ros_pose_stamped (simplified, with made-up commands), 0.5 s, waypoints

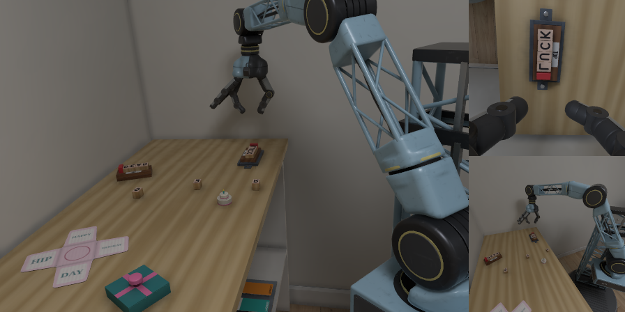R -91 -743 173, 3 -4 -100, 65 -76 5, 41, tips 0 -33 176, 30 125 157, 0 31 178, -30 124 158. Base. Camera 706 290 496, -53 -77 -35, -80 59 -9
pose: {position: {x: -0.0909, y: -0.7433, z: 0.1731}, orientation: {x: 0.938, y: 0.347, z: 0.006, w: 0.026}}
gripper: {position: 0.0410}
thumb: {thumb_x: 0.0000, thumb_y: -0.0333, thumb_z: 0.1757}
index: {index_x: 0.0303, index_y: 0.1246, index_z: 0.1569}
middle: {middle_x: 0.0000, middle_y: 0.0309, middle_z: 0.1778}
ring: {ring_x: -0.0303, ring_y: 0.1238, ring_z: 0.1579}
base: {forward: 0.0000, left: 0.0000, turn_left: 0.000}

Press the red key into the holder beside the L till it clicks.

finished: true
